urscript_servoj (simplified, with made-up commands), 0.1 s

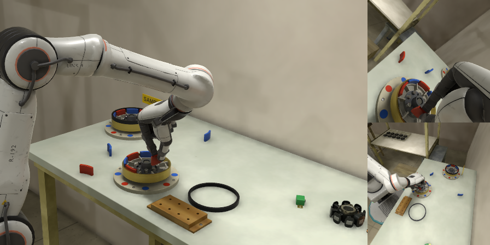R joints -10 7 105 22 85 -144, 509 241 947, 16 16 -97, -32 94 10, 0, tips 22 55 176, 23 78 178, 9 64 89, -14 61 79, -31 59 72. Torso joints 371. Base. Camera 12 -907 1544, 41 83 -37, 90 -43 4
servoj([-0.1709, 0.1173, 1.8289, 0.3881, 1.4858, -2.5145])
rq_move(255)
set_thumb([0.022, 0.055, 0.176])
set_index([0.023, 0.078, 0.178])
set_middle([0.009, 0.064, 0.089])
set_ring([-0.014, 0.061, 0.079])
set_little([-0.031, 0.059, 0.072])
set_torso([0.371])
set_base([0.000, 0.000, 0.0000])

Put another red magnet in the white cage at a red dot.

servoj([-0.1525, 0.1217, 1.8441, 0.3965, 1.4547, -2.5096])
set_thumb([0.022, 0.065, 0.172])
set_index([0.025, 0.066, 0.174])
set_middle([0.009, 0.063, 0.090])
set_ring([-0.015, 0.060, 0.079])
set_little([-0.030, 0.059, 0.072])
set_base([0.000, 0.000, -0.0001])
